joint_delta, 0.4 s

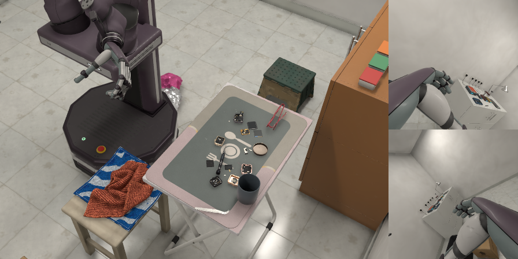R joints -16 -3 -21 127 86 42 -46, 480 -60 1094, 6 97 -25, 100 -6 0, 114, tips 15 -24 137, 21 109 141, 4 109 141, -13 110 136, -28 111 118. L joints 38 -20 18 127 50 -30 19, 502 500 1164, 96 9 -27, 6 -99 -10, 105, tips 15 24 137, 19 -109 141, 4 -81 136, -12 -88 136, -29 -101 123. Torso joints 446. Camera 1062 1211 2000, -53 -37 -76, -57 82 0

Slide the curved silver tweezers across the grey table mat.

L500500500500500500500477t500500500i497500500m503546445r504557436l506571444
